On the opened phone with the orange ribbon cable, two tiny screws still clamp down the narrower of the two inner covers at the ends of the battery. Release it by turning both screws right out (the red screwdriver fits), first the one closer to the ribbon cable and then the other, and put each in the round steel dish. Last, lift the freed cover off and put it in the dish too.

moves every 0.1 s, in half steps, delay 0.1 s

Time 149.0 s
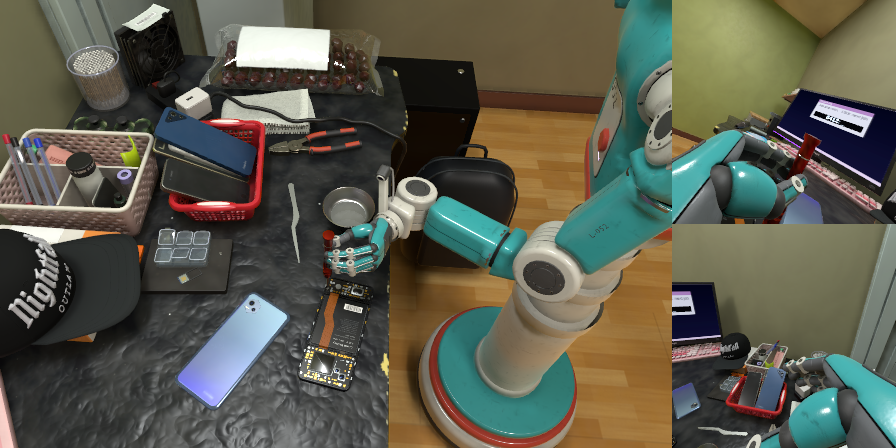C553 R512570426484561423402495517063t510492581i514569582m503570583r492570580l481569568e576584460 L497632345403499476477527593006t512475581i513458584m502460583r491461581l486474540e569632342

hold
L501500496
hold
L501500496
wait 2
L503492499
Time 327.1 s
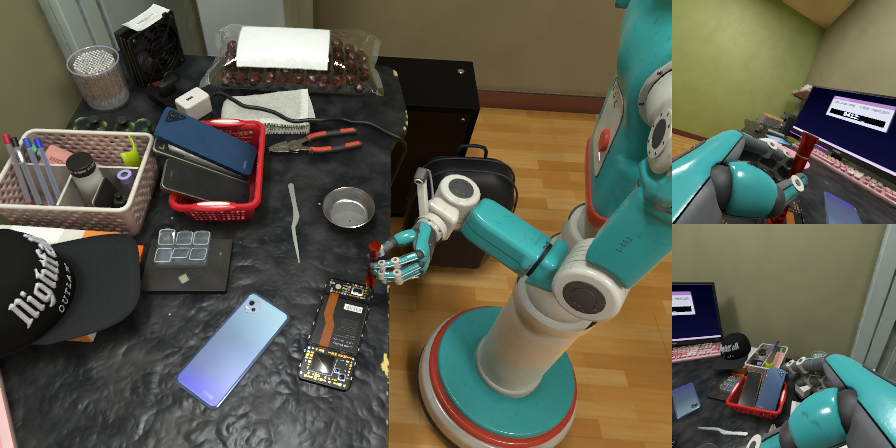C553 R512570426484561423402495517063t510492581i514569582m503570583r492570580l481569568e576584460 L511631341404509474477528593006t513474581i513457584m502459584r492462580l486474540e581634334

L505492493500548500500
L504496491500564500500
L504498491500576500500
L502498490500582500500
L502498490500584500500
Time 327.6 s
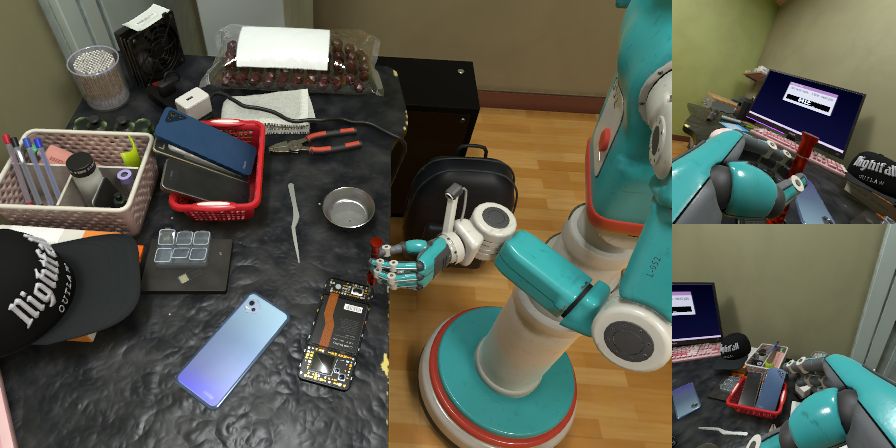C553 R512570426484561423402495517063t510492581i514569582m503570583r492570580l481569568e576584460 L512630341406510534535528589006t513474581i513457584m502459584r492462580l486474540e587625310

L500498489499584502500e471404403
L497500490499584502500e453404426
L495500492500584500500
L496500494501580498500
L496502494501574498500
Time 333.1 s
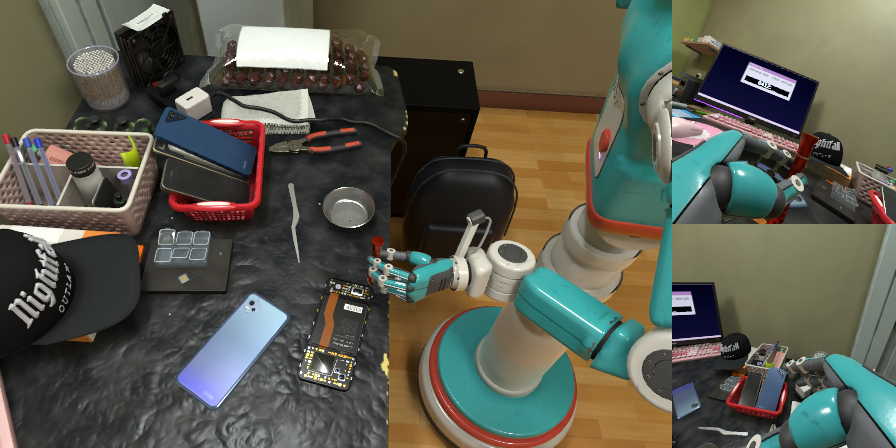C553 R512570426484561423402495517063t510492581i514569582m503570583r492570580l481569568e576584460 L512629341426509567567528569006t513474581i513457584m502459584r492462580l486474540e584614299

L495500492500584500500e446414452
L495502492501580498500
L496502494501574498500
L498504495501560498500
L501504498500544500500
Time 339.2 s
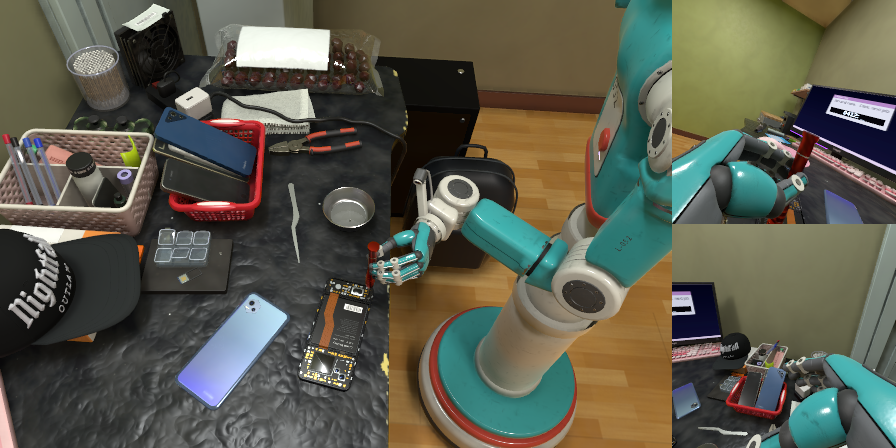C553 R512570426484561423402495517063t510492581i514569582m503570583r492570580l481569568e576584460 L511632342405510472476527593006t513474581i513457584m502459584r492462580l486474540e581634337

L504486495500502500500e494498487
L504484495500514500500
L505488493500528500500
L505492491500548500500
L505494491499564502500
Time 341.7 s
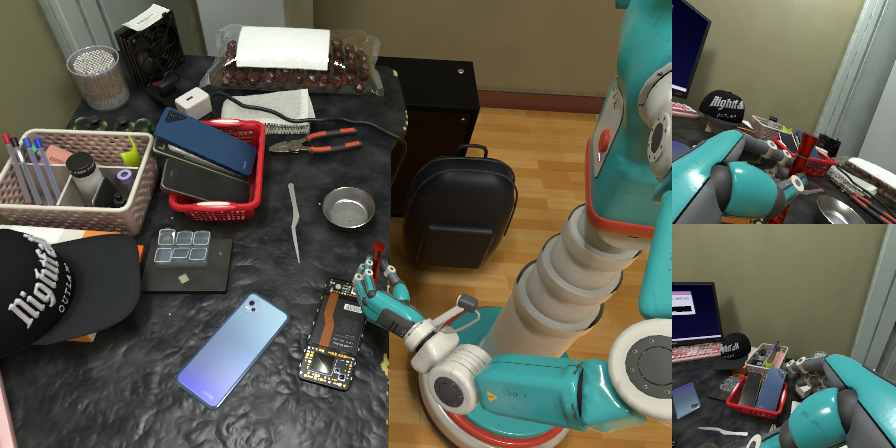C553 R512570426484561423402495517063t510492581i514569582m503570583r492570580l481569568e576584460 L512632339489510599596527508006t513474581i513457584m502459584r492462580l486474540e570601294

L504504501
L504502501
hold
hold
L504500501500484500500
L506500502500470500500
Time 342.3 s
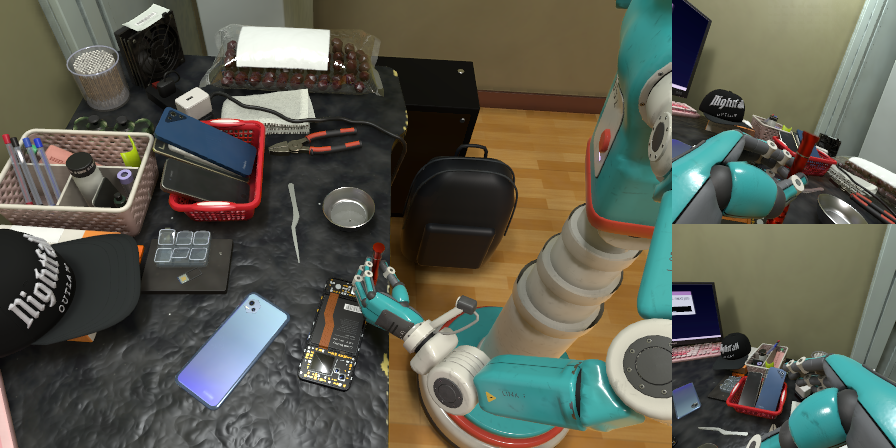C553 R512570426484561423402495517063t510492581i514569582m503570583r492570580l481569568e576584460 L512632340485510598596527512006t513474581i513457584m502459584r492462580l486474540e571602294

L507500503500464500500
L506500502500464500500
L506500502500464500500
L506500502500462500500
L506500502501462498500e537536514
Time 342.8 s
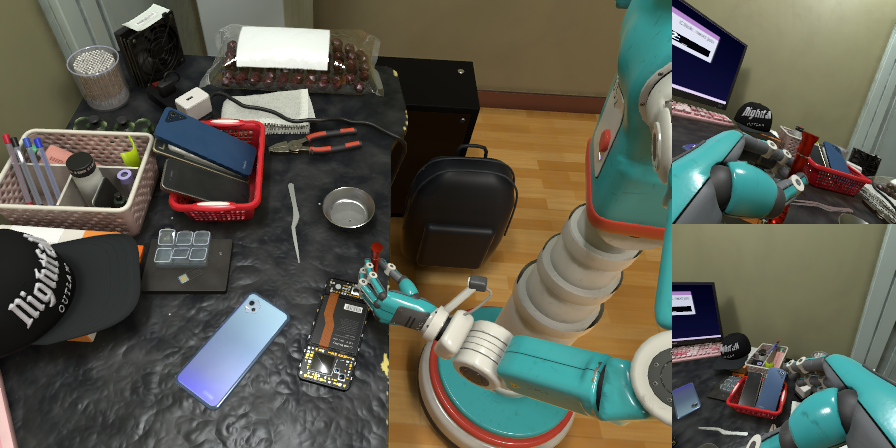C553 R512570426484561423402495517063t510492581i514569582m503570583r492570580l481569568e576584460 L512632340454509588586527542006t513474581i513457584m502459584r492462580l486474540e580606294

L505500504501462498500
L505500504498464499500
L505500504498464499500
L505500504500464500500
L505500504500462500500
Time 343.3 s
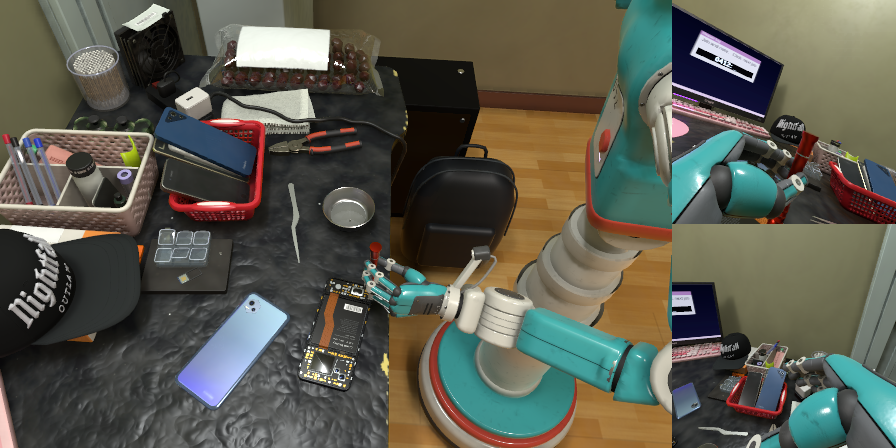C553 R512570426484561423402495517063t510492581i514569582m503570583r492570580l481569568e576584460 L512632341428510568568527568006t513474581i513457584m502459584r492462580l486474540e589617301

L505500504500462500500
L503500503500462500500
L503500503500464500500
L502500505501464498500
L502500505501464498500
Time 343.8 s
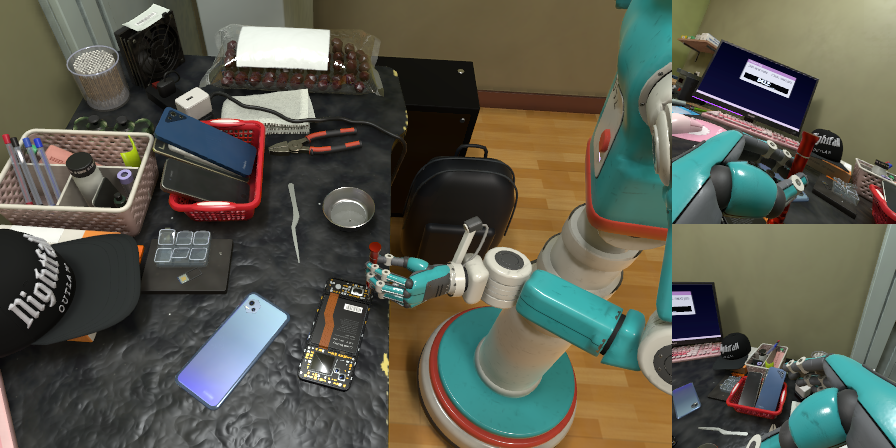C553 R512570426484561423402495517063t510492581i514569582m503570583r492570580l481569568e576584460 L512632341409510541542527587006t513474581i513457584m502459584r492462580l486474540e593627314

L503500503500462500500
L503500503500462500500
L501500503500464500500
L501500503500464500500
L501500503500464500500e472512545
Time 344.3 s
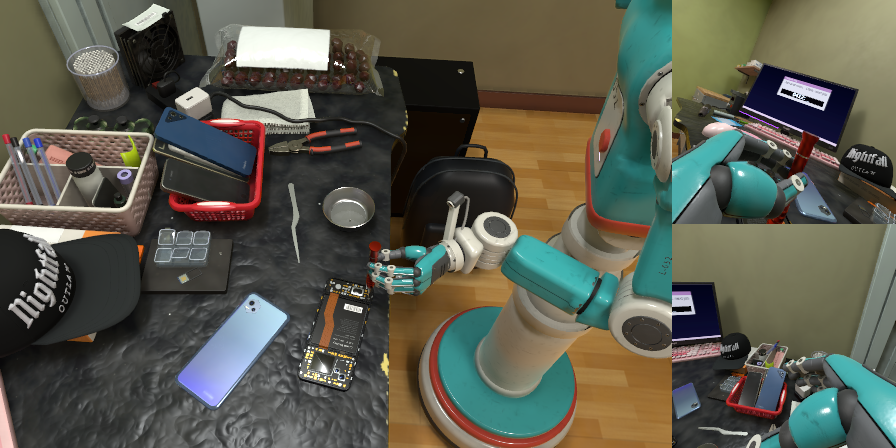C553 R512570426484561423402495517063t510492581i514569582m503570583r492570580l481569568e576584460 L511632341401510512514527595006t513474581i513457584m502459584r492462580l486474540e592633329

L501500503500464500500e463508535
L499502502500464500500e459506534
L499502502502464501500e459504536
L500502500502466501500e460502532
L500502500500478500500
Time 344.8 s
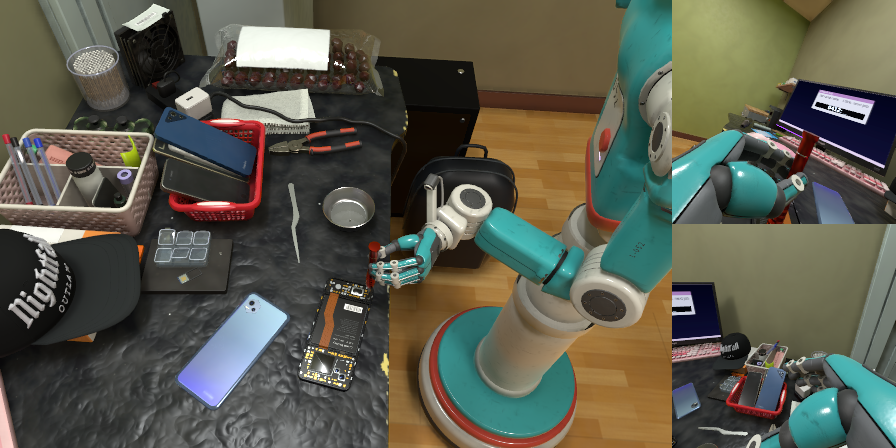C553 R512570426484561423402495517063t510492581i514569582m503570583r492570580l481569568e576584460 L511632342403510479482527595006t513474581i513457584m502459584r492462580l486474540e583635337

hold
hold
hold
L501492496e492498493
L502486494500502500500e492498486
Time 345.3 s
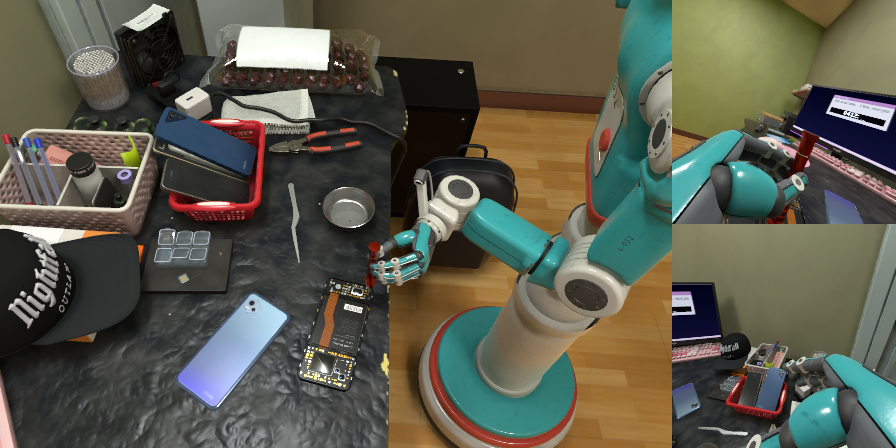C553 R512570426484561423402495517063t510492581i514569582m503570583r492570580l481569568e576584460 L511632342404510472476527593006t513474581i513457584m502459584r492462580l486474540e581635338

L502484494500514500500e501498475
L504486495500528500500
L507492492500548500500
L508496490502564501500
L506498489502576501500
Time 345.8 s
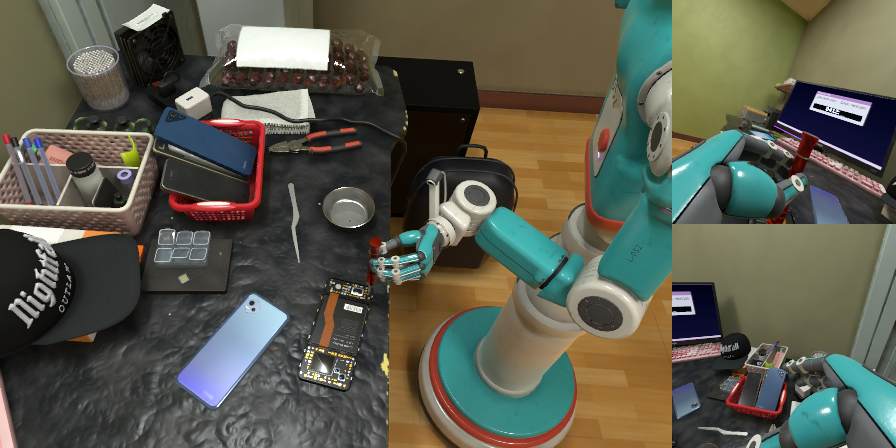C553 R512570426484561423402495517063t510492581i514569582m503570583r492570580l481569568e576584460 L512629341401510505507527596006t513474581i513457584m502459584r492462580l486474540e587632323

L504498491500582500500
L504498491499584502500e488414384
L502498490499584502500e471404401
L499500491500584500500e458404426
L498502493500584500500e446412452
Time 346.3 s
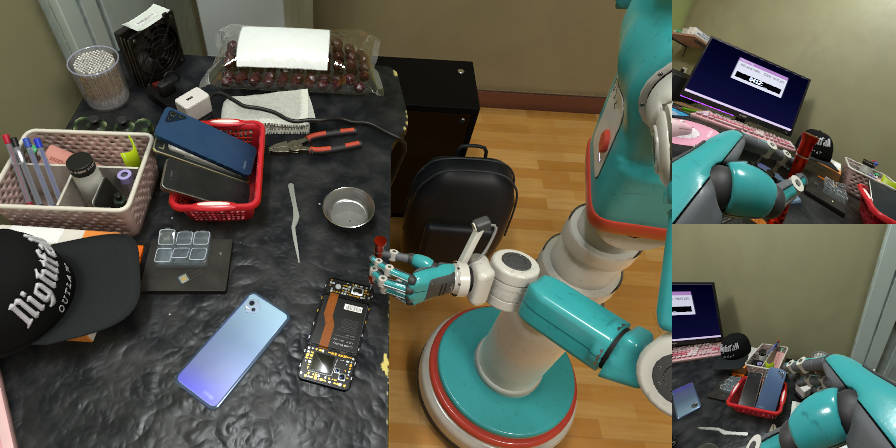C553 R512570426484561423402495517063t510492581i514569582m503570583r492570580l481569568e576584460 L513629341432509573572528564006t513474581i513457584m502459584r492462580l486474540e583609295

L500502496500580500500
L498502495501574498500
L500502496501560498500
L501502496501544498500
L502500501500526500500
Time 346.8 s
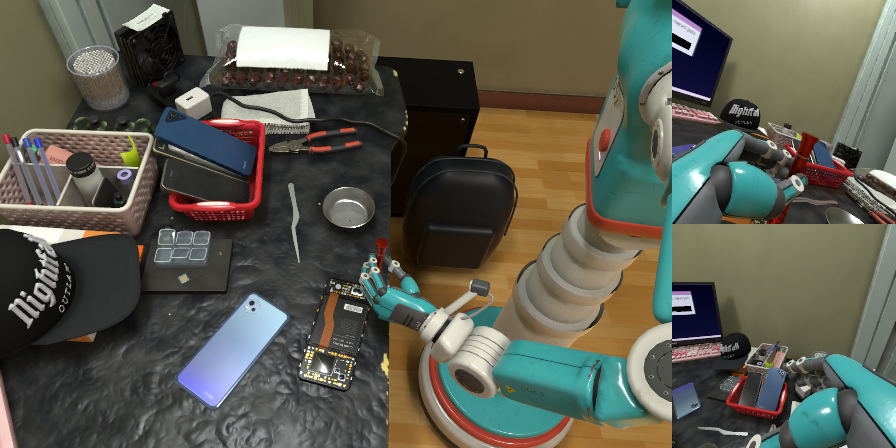C553 R512570426484561423402495517063t510492581i514569582m503570583r492570580l481569568e576584460 L513630340482510598595527515006t513474581i513457584m502459584r492462580l486474540e571599293

hold
hold
hold
L500500500
L494502498
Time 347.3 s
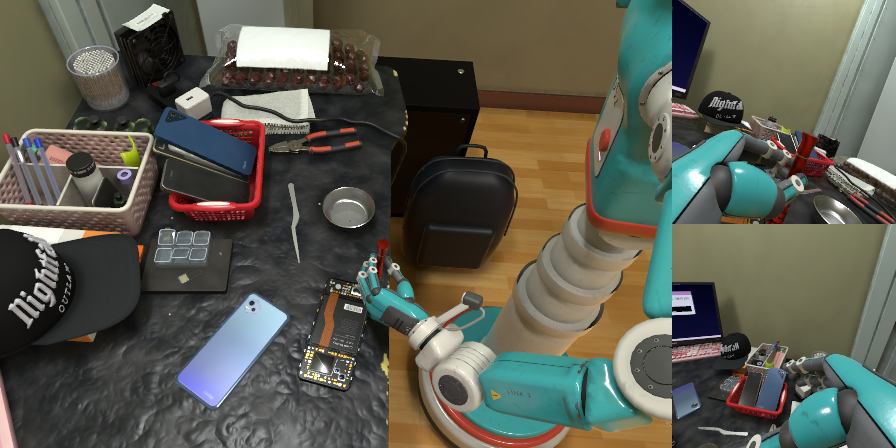C553 R512570426484561423402495517063t510492581i514569582m503570583r492570580l481569568e576584460 L513631340489510599596527508006t513474581i513457584m502459584r492462580l486474540e571600293

L496504499
L498504499
L502506501
L502506501
hold
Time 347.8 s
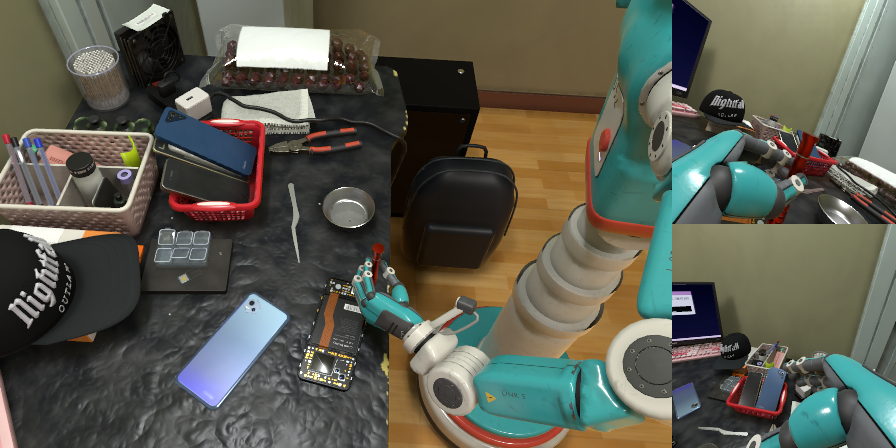C553 R512570426484561423402495517063t510492581i514569582m503570583r492570580l481569568e576584460 L512632339489510599596527508006t513474581i513457584m502459584r492462580l486474540e570602294

hold
hold
L506500502500484500500
L507498503498470499500
L507498503498464499500
L507500503500464500500
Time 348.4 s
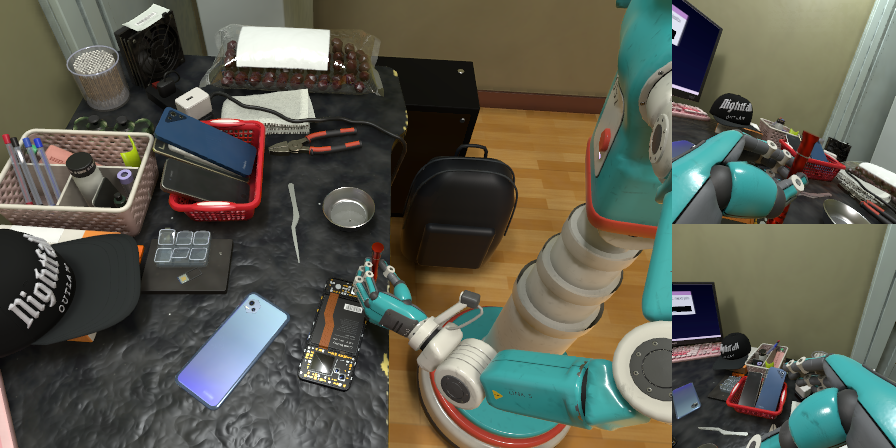C553 R512570426484561423402495517063t510492581i514569582m503570583r492570580l481569568e576584460 L512632340473510596593527524006t513474581i513457584m502459584r492462580l486474540e574602293

L507500505500464500500
L507500505501462498500
L506500502501462498500
L506500502500464500500
L505500504500464500500
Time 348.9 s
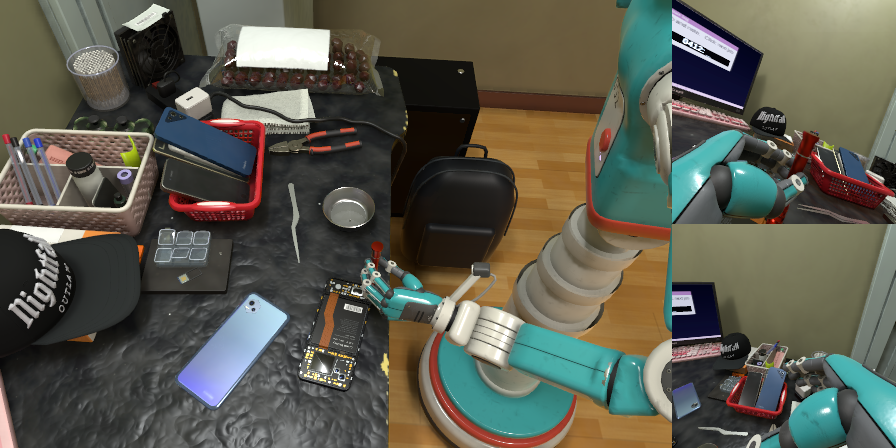C553 R512570426484561423402495517063t510492581i514569582m503570583r492570580l481569568e576584460 L512632340445510583582527551006t513474581i513457584m502459584r492462580l486474540e585611296

L505500504500464500500
L505500504500464500500
L505500504498462499500e521542540
L503500503500462500500
L502500505500464500500
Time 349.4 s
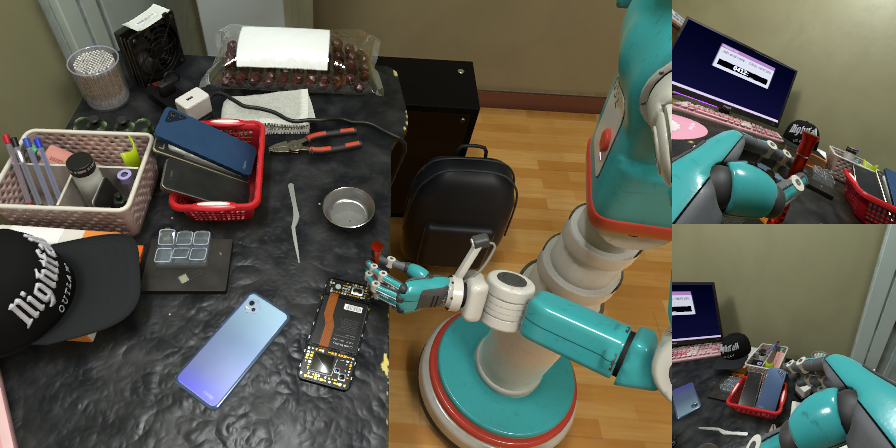C553 R512570426484561423402495517063t510492581i514569582m503570583r492570580l481569568e576584460 L512632341421511560561527575006t513474581i513457584m502459584r492462580l486474540e592622306

L502500505500464500500
L502500505501464498500
L503500503501464498500
L503500503500462500500
L501500503499462502500
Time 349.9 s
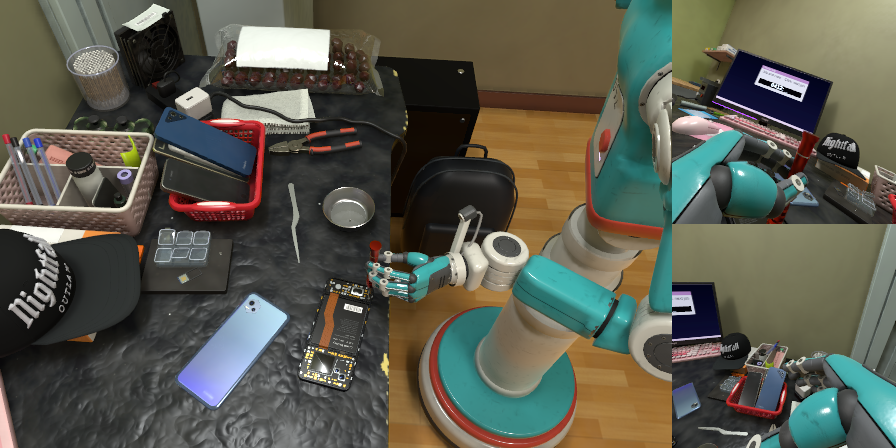C553 R512570426484561423402495517063t510492581i514569582m503570583r492570580l481569568e576584460 L512632341405511528530527592006t513474581i513457584m502459584r492462580l486474540e594630320

L500500504500464500500
L501500503500464500500
L501500503500462500500e475512548
L501500503502462501500e465508540
L499500502502464501500e461506534
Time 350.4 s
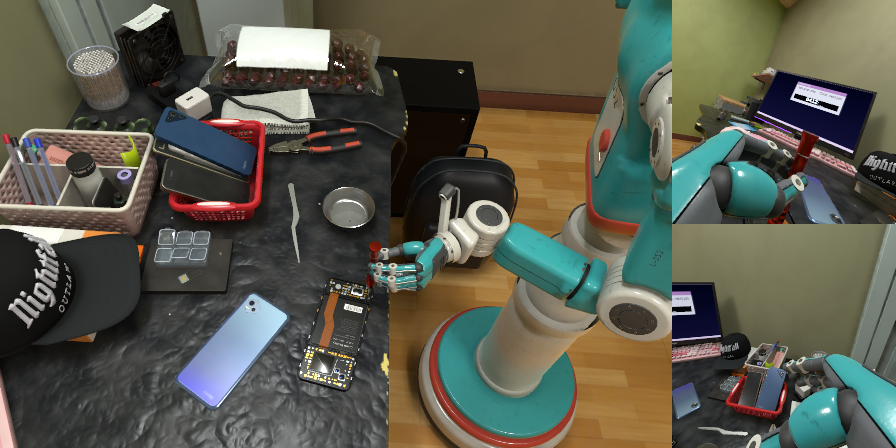C553 R512570426484561423402495517063t510492581i514569582m503570583r492570580l481569568e576584460 L511632342401511498501527596006t513474581i513457584m502459584r492462580l486474540e589634333

L499500502500464500500e457504533
L499500502500466500500e458502531
L500500500500478500500
hold
hold
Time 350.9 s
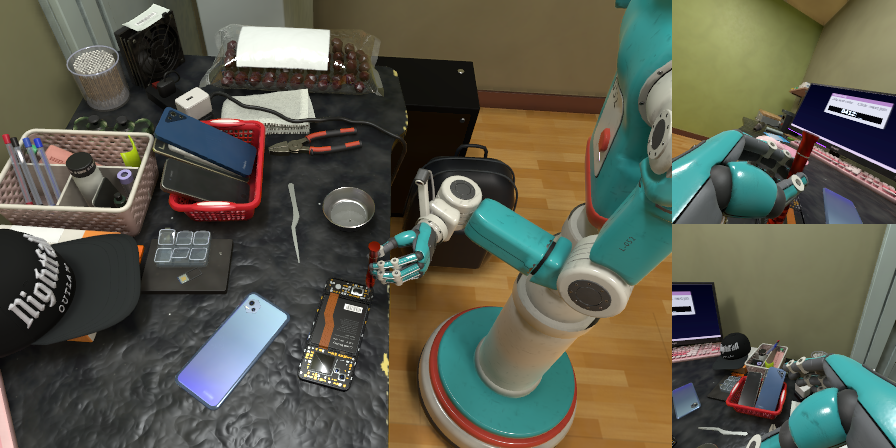C553 R512570427484561423402495517063t510492581i514569582m503570583r492570580l481569568e576584460 L511632342404511473476527593006t513474581i513457584m502459584r492462580l486474540e582635339

L501492496
L501484496500502500500e492498488
L502484494499514502500e498498471
L505488493500528500500e513496456
L507492492500546500500
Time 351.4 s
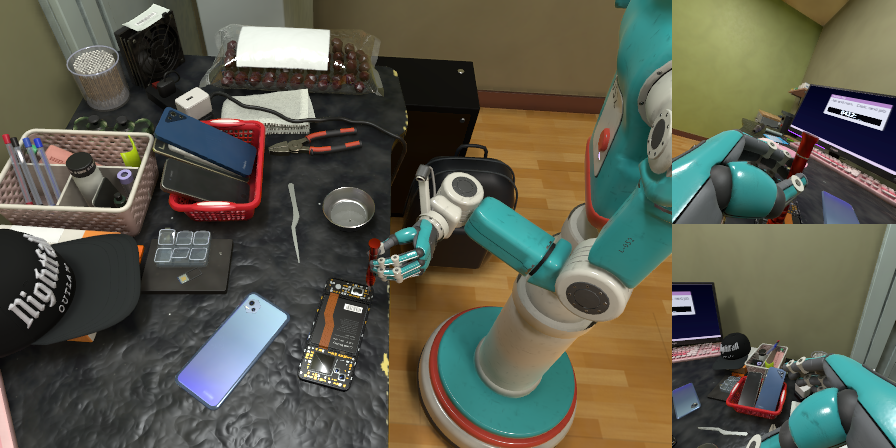C553 R512570426484561423402495517063t510492581i514569582m503570583r492570580l481569568e576584460 L511630341402511482486527595006t513474581i513457584m502459584r492462580l486474540e584634333

L507494492499562502500
L506498489501576503500
L506498489500582500500
L504498491500584500500
L501498492500584500500
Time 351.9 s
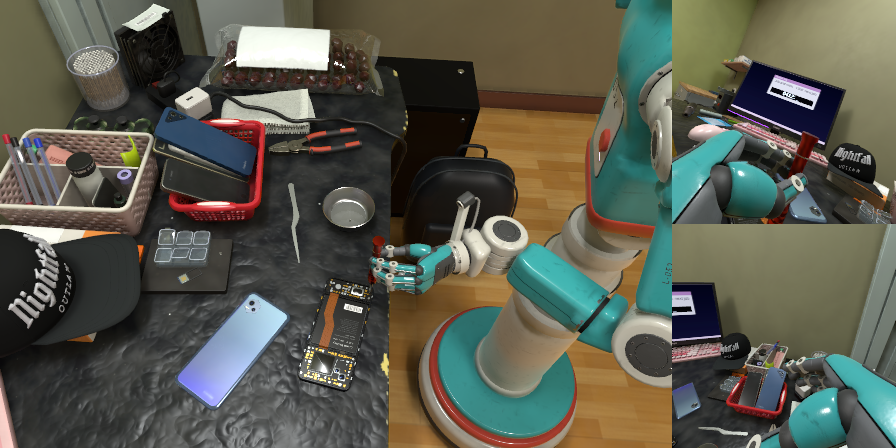C553 R512570426484561423402495517063t510492581i514569582m503570583r492570580l481569568e576584460 L513629341409510541542527586006t513474581i513457584m502459584r492462580l486474540e589621305

L499500491500586500500e455402421
L498502493500584500500e438408444
L498502493500580500500
L498502495500574500500
L500502496501562498500
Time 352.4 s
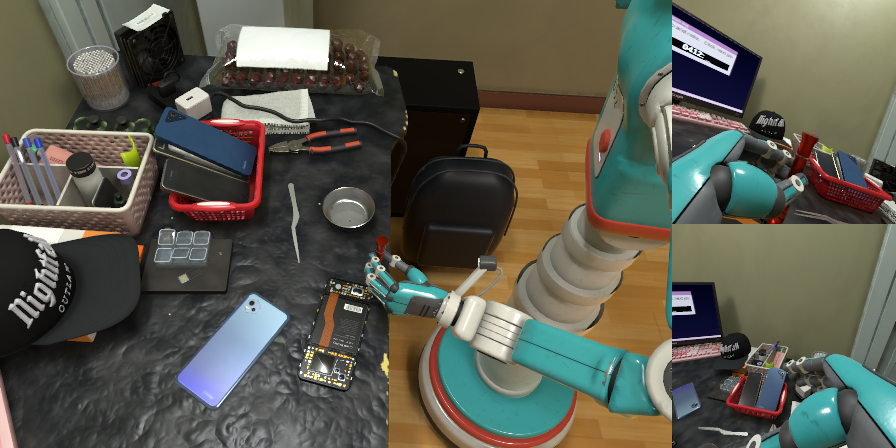C553 R512570426484561423402495517063t510492581i514569582m503570583r492570580l481569568e576584460 L513630340469510594592528528006t513474581i513457584m502459584r492462580l486474540e575600292

L501502498501544498500
L502500501501524498500
L504498501
L506498502500502500500
hold
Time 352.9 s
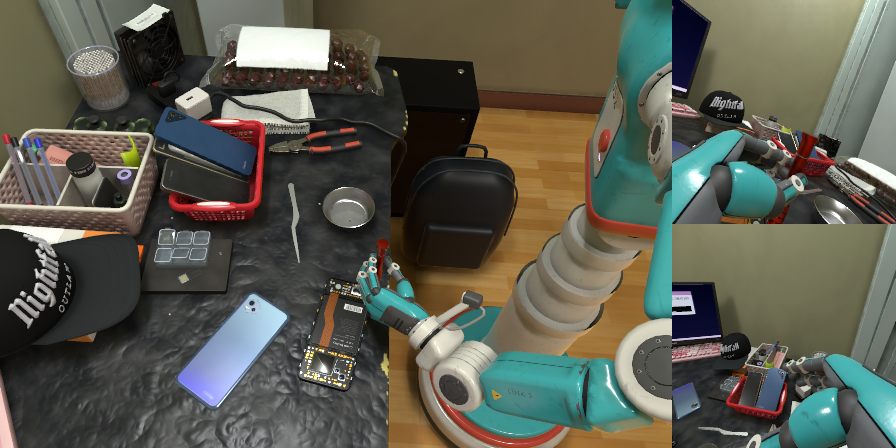C553 R512570426484561423402495517063t510492581i514569582m503570583r492570580l481569568e576584460 L513630340489511599596527508006t513474581i513457584m502459584r492462580l486474540e571599293

L502498501
L498500499
L494502498
L496502499
L498504499
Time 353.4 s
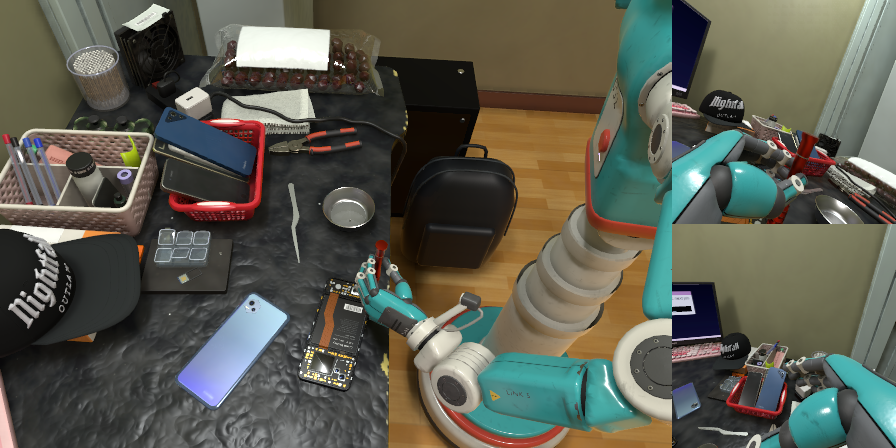C553 R512570426484561423402495517063t510492581i514569582m503570583r492570580l481569568e576584460 L512631339489511599596527507006t513474581i513457584m502459584r492462580l486474540e570601293

L500504500
L504504501
L504504501
hold
hold
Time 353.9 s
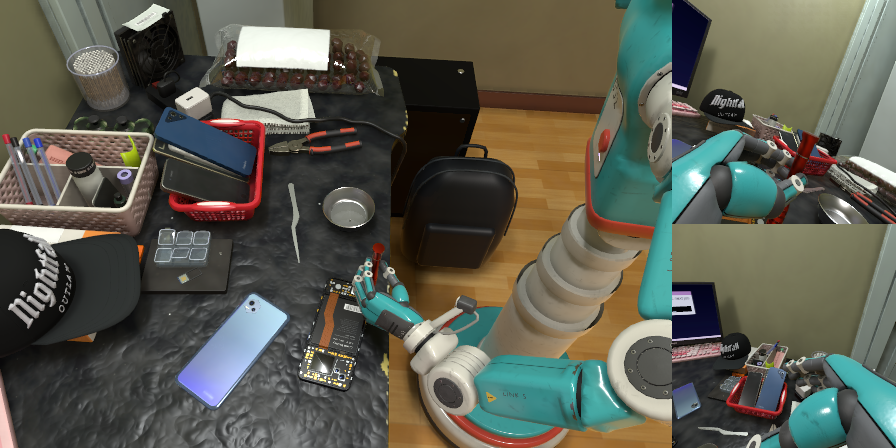C553 R512570426484561423402495517063t510492581i514569582m503570583r492570580l481569568e576584460 L512632339489510599596527508006t513474581i513457584m502459584r492462580l486474540e570602294

hold
L504500501500484500500
L506500502500470500500
L507500503500464500500
L507500503500464500500
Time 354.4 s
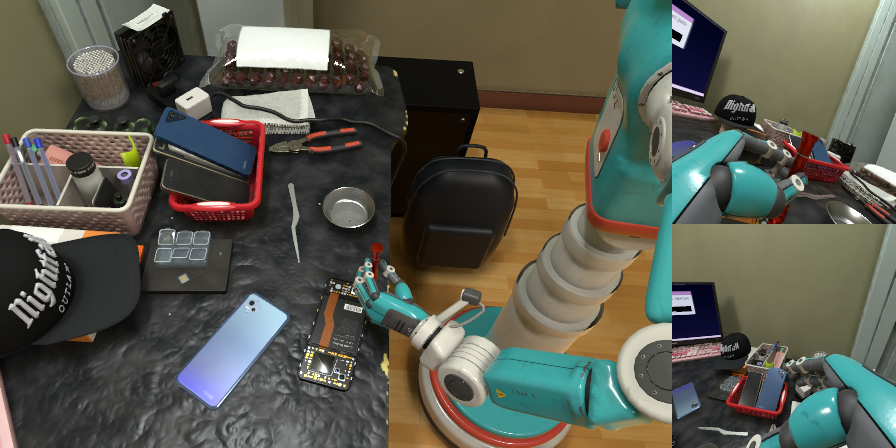C553 R512570426484561423402495517063t510492581i514569582m503570583r492570580l481569568e576584460 L512632340469510595592527527006t513474581i513457584m502459584r492462580l486474540e574603293

L506500502499464497500
L505500504499462497500
L507500505500462500500
L507500503500464500500
L505500504500464500500
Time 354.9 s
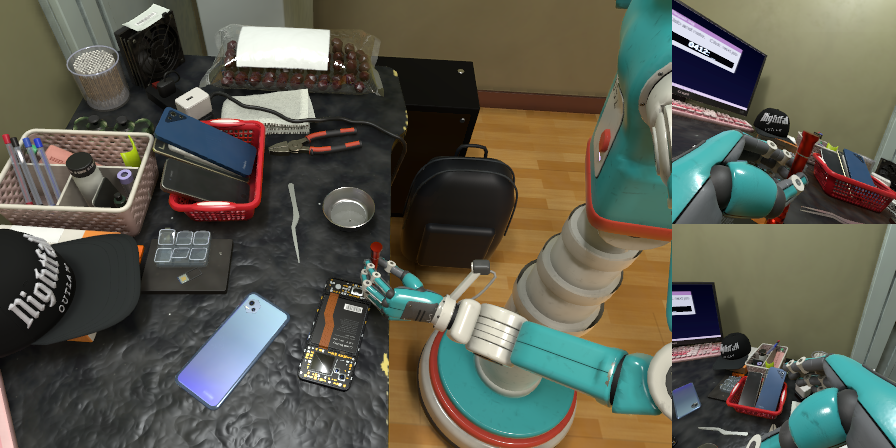C553 R512570426484561423402495517063t510492581i514569582m503570583r492570580l481569568e576584460 L512632340440510579579527556006t513474581i513457584m502459584r492462580l486474540e585612297

L503500503500464500500
L503500503500464500500
L505500504500462500500
L504500506500462500500
L502500505500464500500e508532546
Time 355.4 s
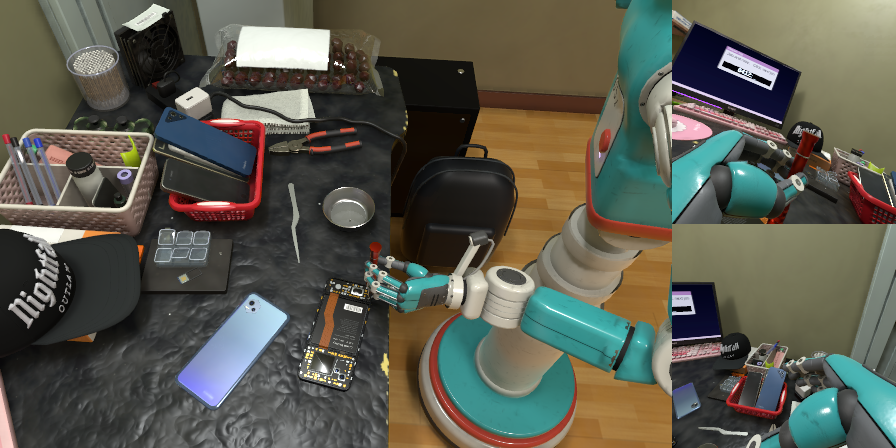C553 R512570426484561423402495517063t510492581i514569582m503570583r492570580l481569568e576584460 L512632341417510555556527579006t513474581i513457584m502459584r492462580l486474540e594623309

L503500503500464500500
L503500503501464498500
L503500503501464498500
L502500505500464500500
L501500503500462500500
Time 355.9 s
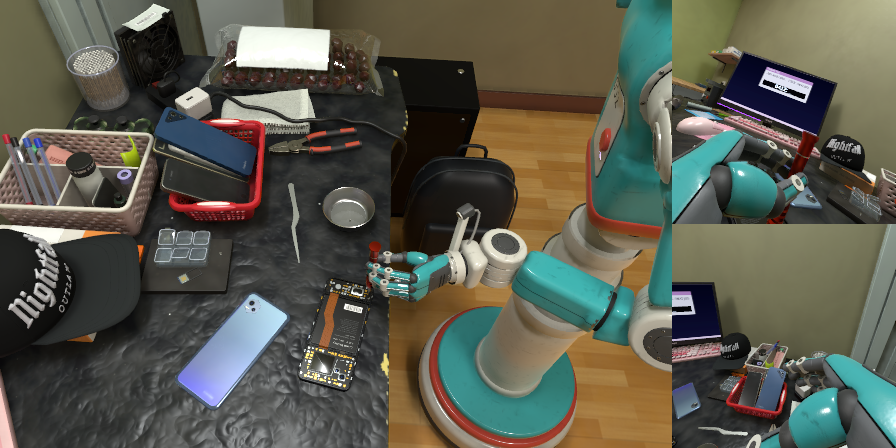C553 R512570426484561423402495517063t510492581i514569582m503570583r492570580l481569568e576584460 L511632341405511528530527592006t513474581i513457584m502459584r492462580l486474540e595630322

L501500503500462500500
L500500504500464500500e477516545
L501500503500464500500e468512535
L501500503500464500500e464508533
L499500502500464500500e461506534
